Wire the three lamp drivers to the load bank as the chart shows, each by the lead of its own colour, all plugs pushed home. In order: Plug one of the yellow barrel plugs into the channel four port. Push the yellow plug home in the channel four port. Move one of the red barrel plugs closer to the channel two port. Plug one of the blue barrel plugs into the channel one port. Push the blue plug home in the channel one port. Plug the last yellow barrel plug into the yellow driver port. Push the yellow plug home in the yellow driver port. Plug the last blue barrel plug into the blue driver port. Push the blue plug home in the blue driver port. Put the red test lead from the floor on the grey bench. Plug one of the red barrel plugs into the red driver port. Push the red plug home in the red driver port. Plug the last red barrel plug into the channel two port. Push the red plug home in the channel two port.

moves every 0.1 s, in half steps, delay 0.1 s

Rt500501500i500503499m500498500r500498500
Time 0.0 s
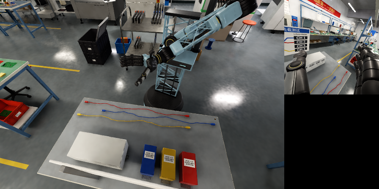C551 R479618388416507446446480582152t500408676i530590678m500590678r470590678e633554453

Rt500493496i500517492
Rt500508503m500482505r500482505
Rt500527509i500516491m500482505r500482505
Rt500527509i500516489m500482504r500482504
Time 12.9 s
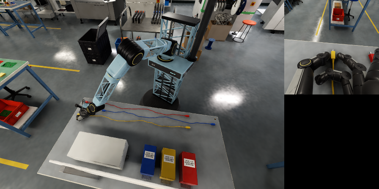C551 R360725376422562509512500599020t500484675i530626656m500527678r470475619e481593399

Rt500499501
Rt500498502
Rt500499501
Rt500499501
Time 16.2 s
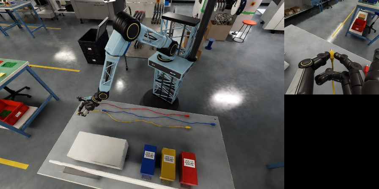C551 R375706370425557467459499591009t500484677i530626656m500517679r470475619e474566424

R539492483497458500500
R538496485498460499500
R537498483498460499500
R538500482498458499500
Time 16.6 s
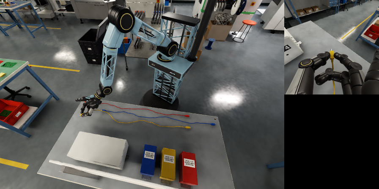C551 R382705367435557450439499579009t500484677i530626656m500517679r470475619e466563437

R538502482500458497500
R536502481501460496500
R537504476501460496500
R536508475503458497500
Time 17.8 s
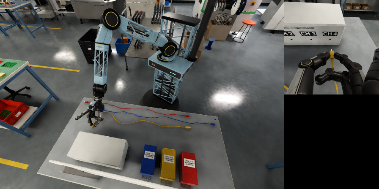C551 R403713347482564425402499522009t500484677i530626656m500517679r470475619e443577466

R501510486
R499504494
R498500499
hold
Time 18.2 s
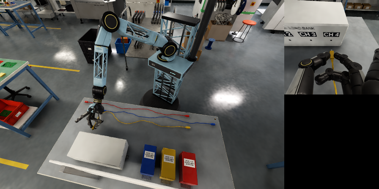C551 R403714346483564425402499522009t500484677i530626656m500517679r470475619e442579465

hold
hold
R499498489
R498498477500502500500
R497498469500504500500
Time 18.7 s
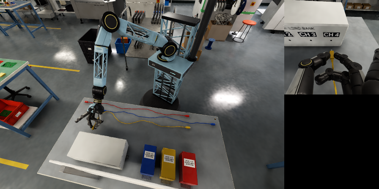C551 R403714345483564425402499522009t500484677i530626656m500517679r470475619e442579463

R497500472500506500500
R497498472
R496498473
R498498477
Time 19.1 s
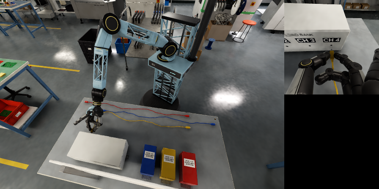C551 R402714338481564426403500525009t500484677i530626656m500517679r470475619e444580458

R499500486
R499500489
R498500490
R499500489
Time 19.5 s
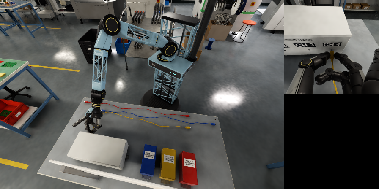C551 R401714336480564426403500525009t500484677i530626656m500517679r470475619e444581456

R499500489
hold
hold
R501500496
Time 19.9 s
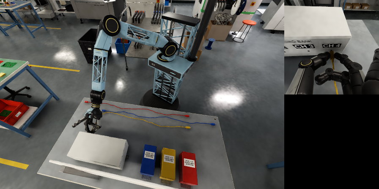C551 R401714335480564426403500525009t500485676i530626656m500517679r470475619e444581456

R501500498
hold
hold
Rt500491499m500505499
Rt500493497
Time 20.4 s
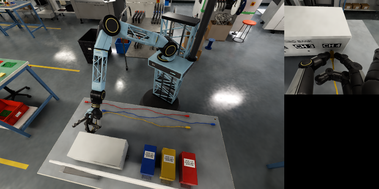C551 R401714335480564426403499525009t500485676i530626656m500517679r470475619e444581456

Rt500493497m500505499
Rt500489500m500507500
Rt500489501m500508500
Rt500492502m500508500
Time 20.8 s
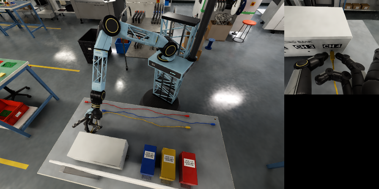C551 R402714335481564426403500525026t500475674i530626656m500524678r470475619e444581456

Rm500505500
Rt500499501
hold
hold
R501506511500496500500
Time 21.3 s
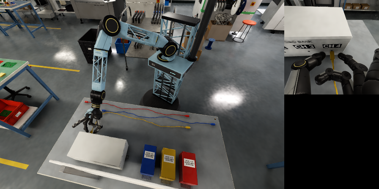C551 R401714335480564426403500525038t500469676i530626656m500530678r470475619e444581456

R501512521501490498500e471526549
R500514528501488498500e460540571
R498510524501488498500e459544575
Re471532554
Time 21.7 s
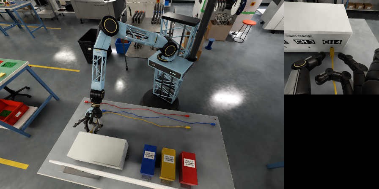C551 R402716339485565425402500519038t500469676i530626656m500531678r470475619e438587466

hold
hold
hold
hold
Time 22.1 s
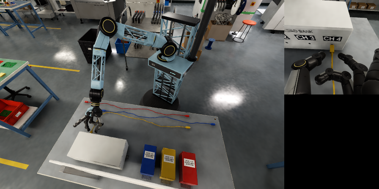C551 R402716340487565425401500517038t500469676i530626656m500531678r470475619e436589469

Rt500513501m500493502
hold
Rt500514500m500493501
Rt500510499m500490499
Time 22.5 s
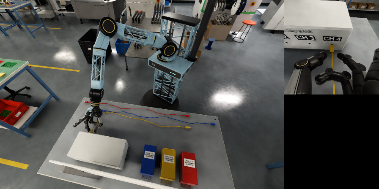C551 R402716340487565425401500517021t500480677i530626656m500524680r470475619e436589469

Rt500507499m500490499
Rm500490499
Rm500492499
hold
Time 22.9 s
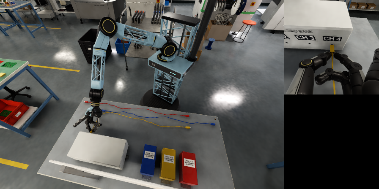C551 R402716340487565425401500517005t500486676i530626656m500515679r470475619e436589469

Rt500502500m500492498
Rt500503500m500490497
Rt500504499m500488495
Rt500505498m500487494
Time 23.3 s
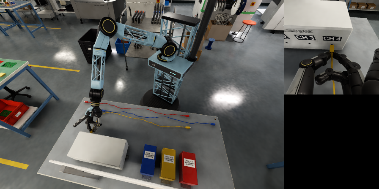C551 R401716340487565425402500517003t500486677i530626656m500512679r470475619e436589469

Rt500506497
Rt500507497
R503500497
R501500493
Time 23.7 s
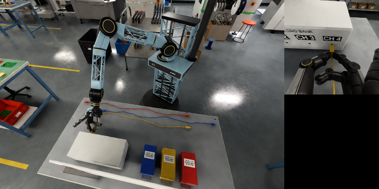C551 R402716340487565425402500517002t500486676i530626656m500511678r470475619e436589469

R502500488
R500498484t500501500m500499500
R498498480
R496498476t500502500m500497499
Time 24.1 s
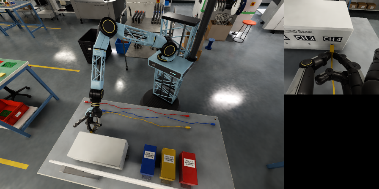C551 R401716339487565425402500517003t500486676i530626656m500513679r470475619e436589468

R498500477t500503499m500495498
R498500480m500493498
R499500479t500504499m500492498
R500500484
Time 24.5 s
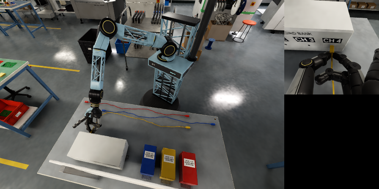C551 R401716338487565426402500518002t500486676i530626656m500512678r470475619e436590468

R499500494
R500500500
R500500503
R499500504t500502499m500498499
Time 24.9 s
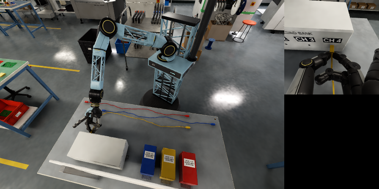C551 R401716339487565425401500517002t500486676i530626656m500512679r470475619e436589469

Rt500503499m500496499
Rt500503498m500494497
R499500502t500504498m500492497
Rt500505498m500491496
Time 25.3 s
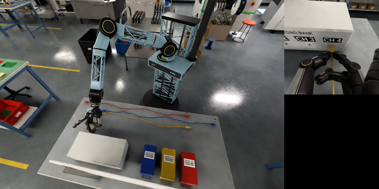C551 R401716339487565425401500517003t500486676i530626656m500512679r470475619e436590469

Rt500499498m500507499
Rt500496498m500507499
Rt500493498m500507499
Rt500491500m500510501
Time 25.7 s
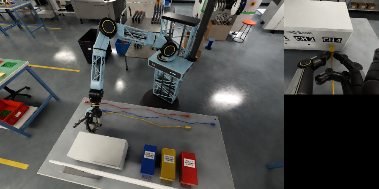C551 R401716339487565425402500517011t500483674i530626656m500518677r470475619e435590470

R501500498t500497501
Rt500502502
R501500498t500504501
hold
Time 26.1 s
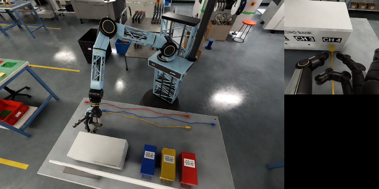C551 R401716339487565425401500517020t500482676i530626656m500525678r470475619e435590470

Rt500502500m500501500
hold
Rt500501500
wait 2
R502488507
R503478515
R502466530499508502500e534436487
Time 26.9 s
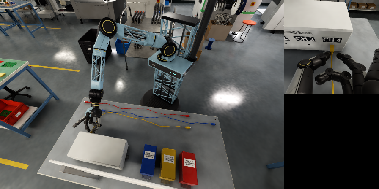C551 R401715340487565425402500517020t500483676i530626656m500526678r470475619e436588471

R501462540499518502500e554410462
R498460547496526502500e572398443
R488466562496534502500
R479476568496538502500
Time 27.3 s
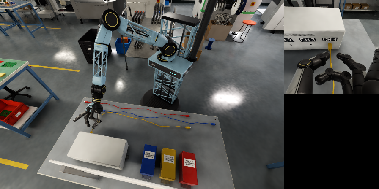C551 R401708348477563426404500530020t500483676i530626656m500526678r470475619e448570462

R480480563496542505500
R478490559496542505500
R479492555496542505500
R480496553497542503500
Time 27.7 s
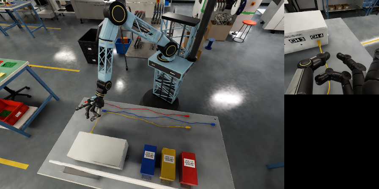C551 R396704361457560433416500554020t500483676i530626656m500526678r470475619e460561452

R480498553499542504500
R479500548499542504500
R478502546500542503500
R481506546502542501500
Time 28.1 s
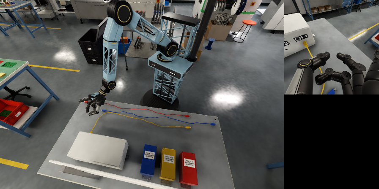C551 R391704371439558446434500575020t500483676i530626656m500526678r470475619e467558442

R479506545502542501500
R479508545502542501500
R476508545501542498500
R475510547501542498500
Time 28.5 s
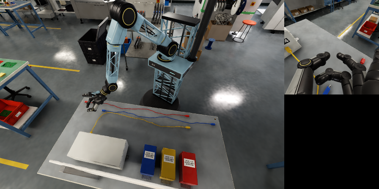C551 R386705382425558467460501592020t500483676i530626656m500526678r470475619e473559434

R473510545503544497500e536514439
R472514547503544497500
R472514547503542497500
R467520553504542495500
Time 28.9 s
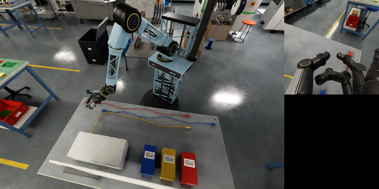C551 R380707393420560490488501599020t500483676i530626656m500526678r470475619e479561424

R462526557502542494500
R460534552502536494500
R458538551501530496500
R464538538500518497500
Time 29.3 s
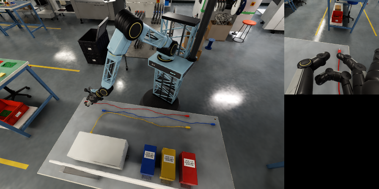C551 R372712403422563508510500599020t500483676i530626656m500526678r470475619e478569418

R473534524
R484524513500502500500
R493516505
R497508500
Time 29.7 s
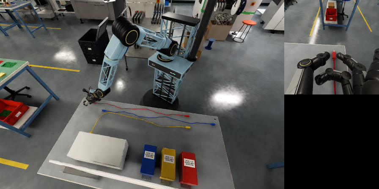C551 R367718407423563513516500599020t500483676i530626656m500526678r470475619e474574417

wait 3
R500500500
hold
hold
R499502502
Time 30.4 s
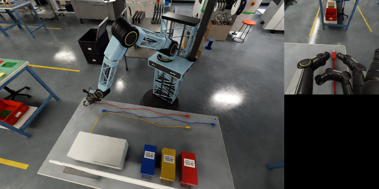C551 R367719407423563513516500599020t500483676i530626656m500526678r470475619e474574417

R495510503
R491518508
R489522507500498500500
R491520505
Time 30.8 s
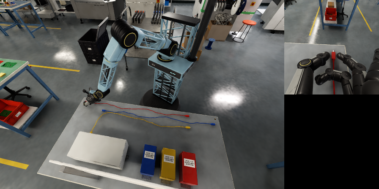C551 R365722409423563512516500599020t500483676i530626656m500526678r470475619e472577417

R495516503
R499514502
R499510502
R500508500
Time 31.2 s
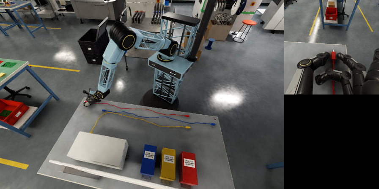C551 R365725409423563512515500599020t500483676i530626656m500526678r470475619e470579417

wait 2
Rt500500501
hold
Rt500499501
Rm500492500
Rt500498501
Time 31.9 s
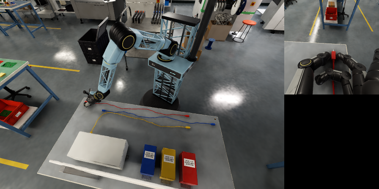C551 R365725409423563512515500599018t500484676i530626656m500525678r470475619e470579417

Rm500492499
Rt500497500m500491498
Rm500490498
Rm500490497
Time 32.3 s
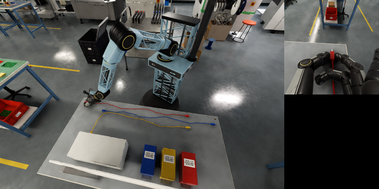C551 R365725409423563512516500599011t500483676i530626656m500517678r470475619e470579417

Rm500490497
Rt500501499m500490496
Rt500504499
Rt500507499
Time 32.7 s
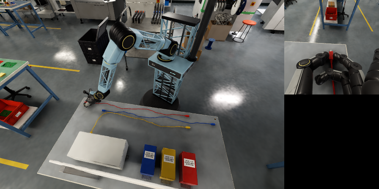C551 R365725409423563512516500599010t500480676i530626656m500513677r470475619e470579417

Rt500510499
Rt500512498
Rt500513497
Rt500513495
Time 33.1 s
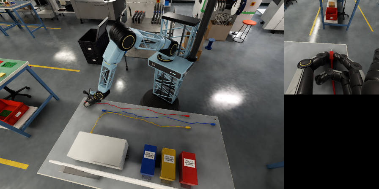C551 R365725409423563512515500599009t500484677i530626656m500516678r470475619e470579417

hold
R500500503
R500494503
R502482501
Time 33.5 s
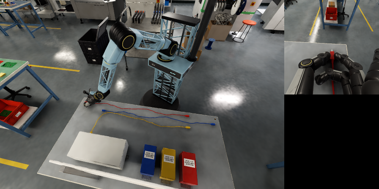C551 R365725409423563512515500599009t500485676i530626656m500517678r470475619e470579417

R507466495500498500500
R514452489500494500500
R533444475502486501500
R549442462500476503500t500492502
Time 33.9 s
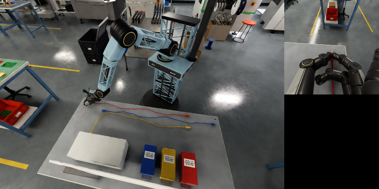C551 R368716407423563509511500599000t500491674i530626656m500510676r470475619e474571419

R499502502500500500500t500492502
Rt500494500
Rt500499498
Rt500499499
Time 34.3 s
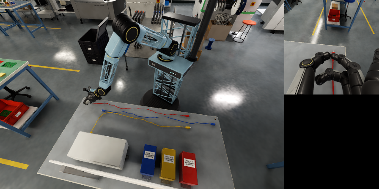C551 R367718407423563509511500599000t500484675i530626656m500506674r470475619e474572419

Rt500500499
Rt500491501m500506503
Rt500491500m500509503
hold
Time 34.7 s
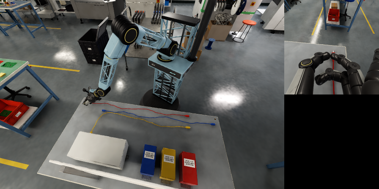C551 R368717407423563509511500599008t500479674i530626656m500510676r470475619e474572419

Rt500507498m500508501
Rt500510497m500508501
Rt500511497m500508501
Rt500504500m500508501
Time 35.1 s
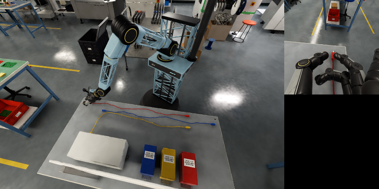C551 R368717407423563509511500599013t500484673i530626656m500520678r470475619e474572419

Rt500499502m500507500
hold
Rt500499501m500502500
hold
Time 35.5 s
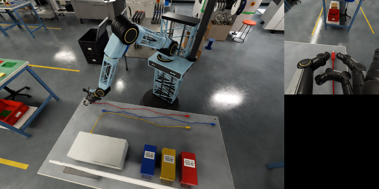C551 R368717407423563509511500599020t500483675i530626656m500526678r470475619e474572419

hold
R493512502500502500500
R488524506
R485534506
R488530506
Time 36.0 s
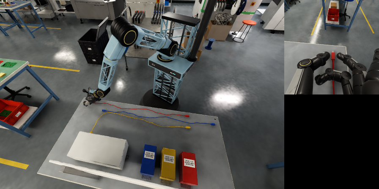C551 R366720407423563510512500599020t500483676i530626656m500526678r470475619e471575419

R493526505
R496520502
R500514500
R501508498
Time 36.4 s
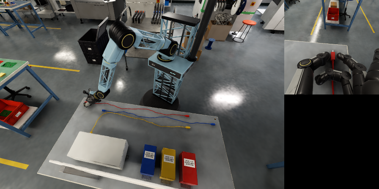C551 R365725408423563510512500599020t500483676i530626656m500526678r470475619e469579418

R500504500
Rt500499501
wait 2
Rt500498501m500493500
R500504500t500498501
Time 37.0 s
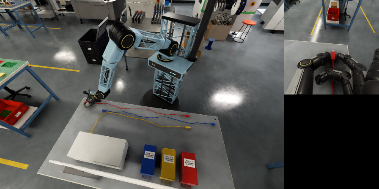C551 R365725408423563509512500599018t500484676i530626656m500525678r470475619e469579418

Rt500498502m500492500
Rt500497502m500492499
Rm500491499
Rt500497501m500491498
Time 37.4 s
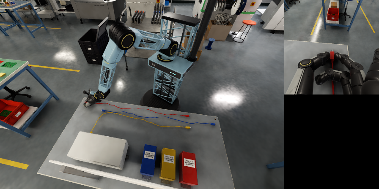C551 R365725408423563509512500599010t500483677i530626656m500517678r470475619e469579418

Rt500497500m500491497
Rt500498499m500492497
Rt500500499
Rt500502499
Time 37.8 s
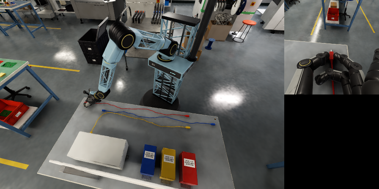C551 R365725408423563509512500599010t500481676i530626656m500515678r470475619e469579418

Rt500504499m500494498
Rt500505499
Rt500506499
Rt500507499
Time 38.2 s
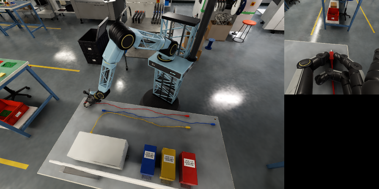C551 R365725408423563509512500599009t500483676i530626656m500515678r470475619e469579418

Rt500508499
R503498500t500508499
R503490500t500508498
R505474497t500507497
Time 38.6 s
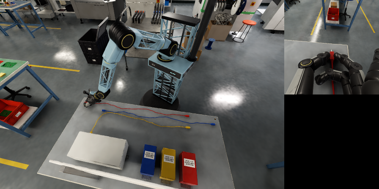C551 R365724408423563509512500599009t500484677i530626656m500517679r470475619e469578418

R510458490500496500500t500506496
R526444480500488500500t500504495
R544440468500480503500t500503495
R561444454499470504500t500502496
